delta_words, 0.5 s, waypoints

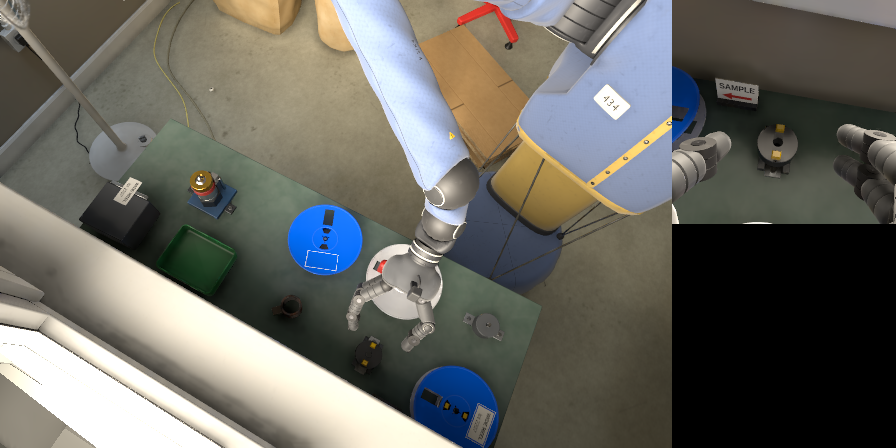R 124 850 102, -35 67 -65, -91 -8 41, 95, tips 0 -60 176, 15 57 178, -15 58 178. Base. Camera 1742, 3 93 36, 100 -4 0

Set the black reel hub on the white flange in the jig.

R left 14 down 5 near 25 tipnear 3 ccw 16 tipleft 5 open 1t500500500i500501500m500501500 B500500500
